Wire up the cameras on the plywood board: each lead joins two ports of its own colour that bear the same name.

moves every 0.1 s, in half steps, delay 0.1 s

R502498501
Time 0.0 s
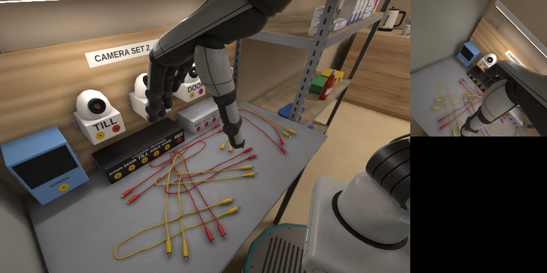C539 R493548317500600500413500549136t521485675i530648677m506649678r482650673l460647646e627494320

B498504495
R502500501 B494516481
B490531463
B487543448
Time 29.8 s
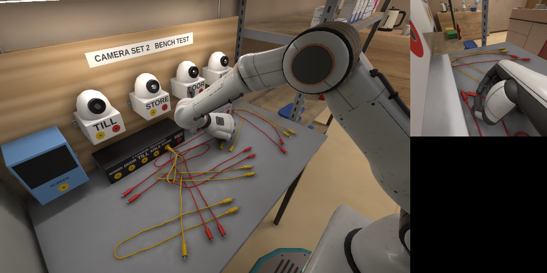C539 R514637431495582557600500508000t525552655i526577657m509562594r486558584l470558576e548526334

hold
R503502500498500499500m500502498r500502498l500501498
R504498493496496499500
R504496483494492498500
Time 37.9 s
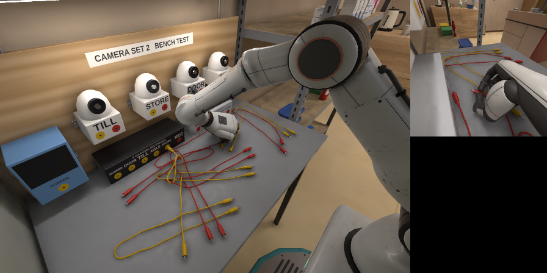C539 R518636427498587550600500505000t523560654i525587655m509562592r486558582l469558574e550524333

hold
Rt499500500
hold
hold
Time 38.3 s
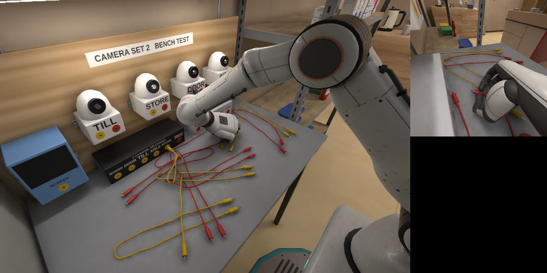C539 R519637427498587550600500505000t523559654i525588654m509561592r486558583l469558575e550524333

Rt501497501i500499502m500500513r500499511l501497509
Ri500498502
Rt501500500i499501501
Rt501504499i500499500m500501501r500501500l500501500
Rm500501498r500500497l500501498
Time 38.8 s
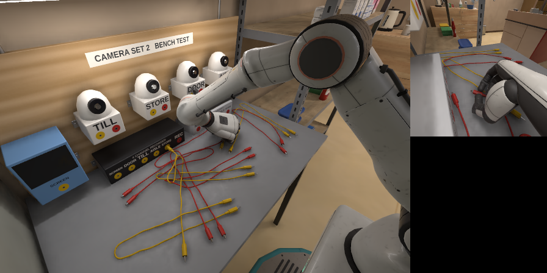C539 R519637427498587550600500505000t524557654i525587656m509561604r486557594l470555584e550524333

hold
Rt500502499m500500498
Rt500503499i500498500m500500498r500501499l501500499
Rt500504498i500498499r500501498l501500498
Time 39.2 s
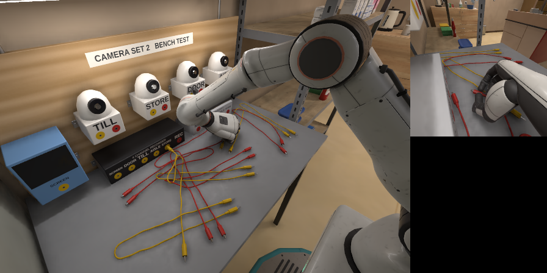C539 R519637427498587550600500505000t525559654i525587655m509562602r486557591l469556582e550524333

R500498500i500497499m500500498
R498494499499496502500t501505498i501496499
R496492499499488502500r499500499l500501499
R492492501500478500500t501506497i501495498m500500499
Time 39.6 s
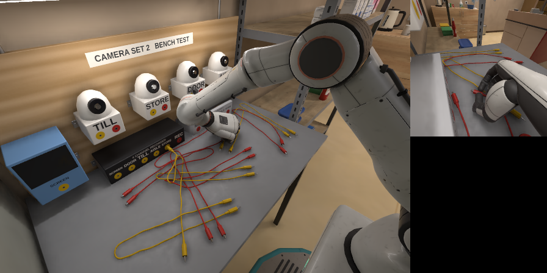C539 R518636427497587549600500506000t524560654i525587656m509562600r486558589l470556580e550523333

R492498501498472499500t501507497i501494498m500500498r500501498l500501499
R493504499497478500500t501507496i501493497m500500497r500501497l500500498
R497506500499488502500t501508496
Ri501492496m500500498
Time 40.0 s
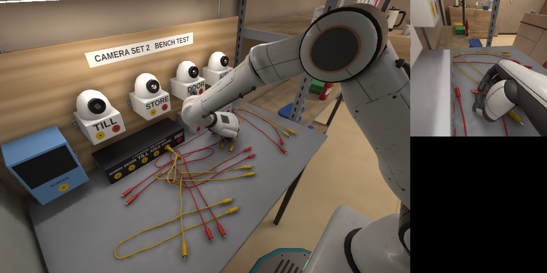C539 R516636427490587547598499521000t525560654i526587656m509562598r486558587l469557579e553520331

Rt501509495i501491496m500501498r500501498l501501498
Rm500501498
Rt502510495i502490496
Rt501506497i501494498
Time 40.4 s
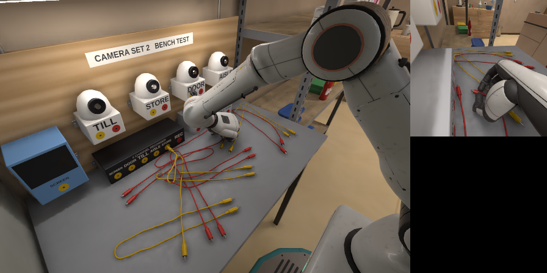C539 R516637427488588547597500525000t524560654i525587656m509563595r486559584l470558576e553519330

R501502498t500501500i500499500m500500501r500500501l500500501
Rt500499500i500501500
Rt500498500i500502500
Rt500498500
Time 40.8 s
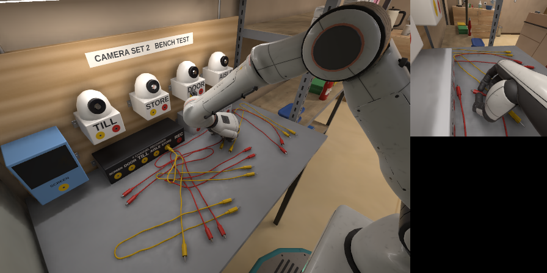C539 R516637427488587547597500525000t524560654i525587656m509563595r486559585l469558577e553519330

hold
Rt500499500
Rt499497501i499500501m500499509r500498508l501498506
Rt500497501i500496501m500499510r500498509l501498508
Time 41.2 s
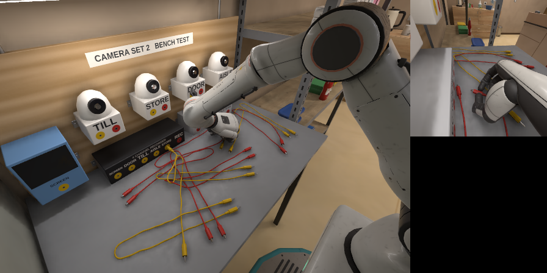C539 R516637427488588547597500525000t525558654i525589656m509563595r486559585l469558577e553519331

hold
Ri500495500
Rt501506497i501495497m500500499r500500499l500500499
Rt502516491i503486492m500500496r500500496l500500496
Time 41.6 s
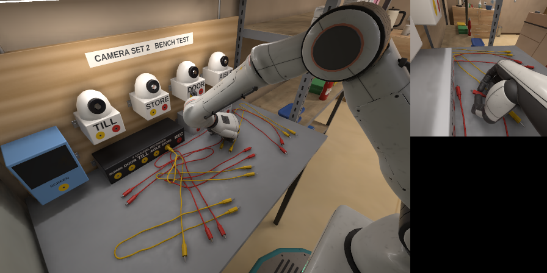C539 R516637427488588547597500524000t525555654i525586657m509562605r486557594l470556585e553519331

Rt503523487i504480488m500500495r500500496l501500496
Rt502518491i503483491m500500495r500500496l501501496
Rt502513494i502487494m500500495r500500496l501501496
Rt502510496i502490496m500500496r500500496
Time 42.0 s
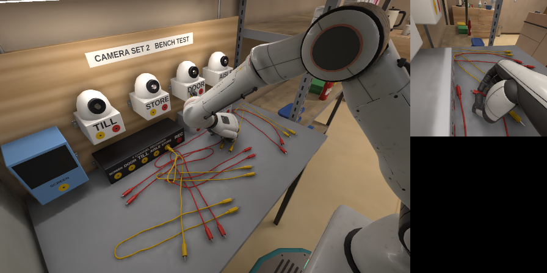C539 R516637427488588547597500524000t524558653i525584655m509562600r486557590l470556580e553520331

Rt502510495m500500496r500501496l500501497
Rm500500496r499501496l500501497
R501494498502498501500m500500496r499501496l500501497
R500484497m500500496r499501496l500501497
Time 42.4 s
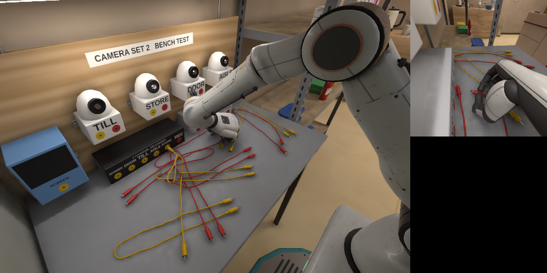C539 R516637427488588547597500524000t525558654i526584656m509562594r486558584l470558576e553519331

R495472491502498504500
R490466484502494504500m500502498r500502498l500501498
R480466471499488504500
R467466458498482506500
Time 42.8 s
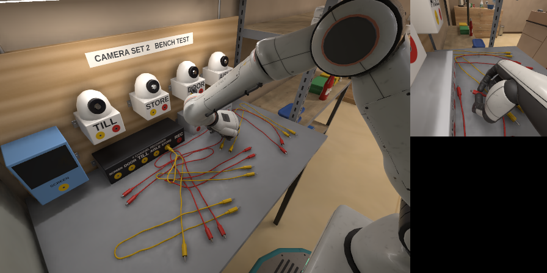C539 R514632425485587548596502527000t525558654i526584656m509563590r486559580l469559573e555516327

R458472445496474507500t502512494i502488494r500502499
R452482435494470508500t502511494i502489494m500500499
R451494434492468506500t502513493i502487494
R449504435491466505500t503516491i503485492
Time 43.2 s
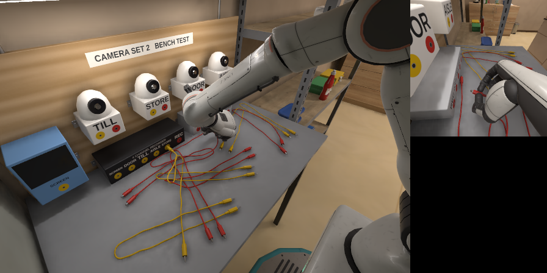C539 R504627413473587542590507544000t525558654i526584656m509564589r486561579l469559572e560509319

R447512436492466504500t503518489i503482490
R441518439492468504500t504521488i504480489
R439522458493474505500t504523486i505478487
R436520484495480506500i503477486
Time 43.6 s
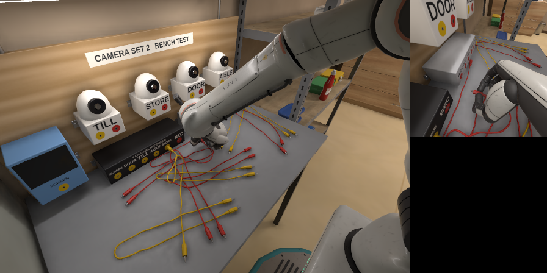C539 R491629399462588528576512564000t525558654i527584656m509564588r486561579l469559572e561506313

R453512498499488504500
R482504500i505478487
hold
Rt505522487i505479488
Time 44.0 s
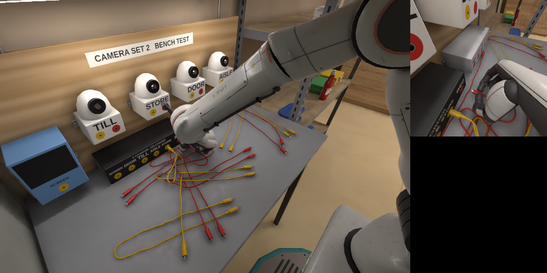C539 R481633396457587523569515571000t524559654i525584655m509564588r486561579l469559572e557508314

R502498501499500502500t504520488i504481489
R502498501t504516491i503485492m500501498r499501498l500501499
Rt503512494i502489495l500501498
Rt503510495i502491496m500500499l500500499
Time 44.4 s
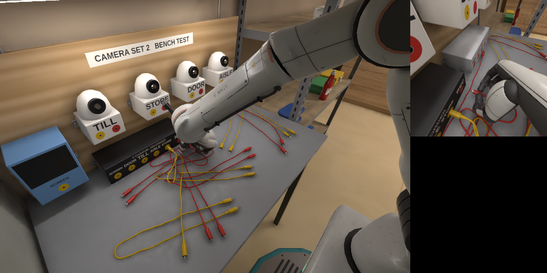C539 R481633397457587523569516571000t524558654i525584656m509564588r486562579l469560572e557508314

R500498500m500500501l501499501
R491496505497500497500r500500501
R482494509495502496500
R478494511494502495500t502511494i501490495m500499501
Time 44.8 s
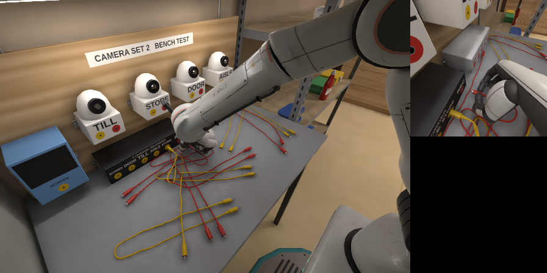C539 R480632397457588522569516571000t524558654i526584656m509565587r485562578l468560571e557509315

R481496508495500496500
R485496509t502510494
R491498511500500500500t503511494
R492498509t503510494
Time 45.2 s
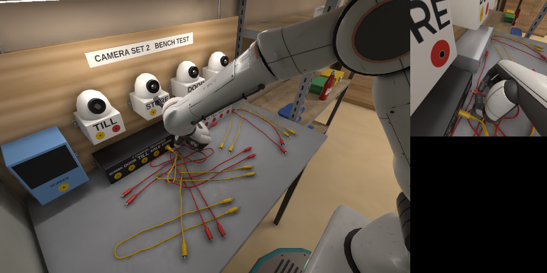C539 R476632399460590520570516570000t524558654i525584656m509564588r486562579l469560572e553511316

R495498506
Rt503512493i502489494
R497496503t503515492i503486493
Rt503517490i503484491
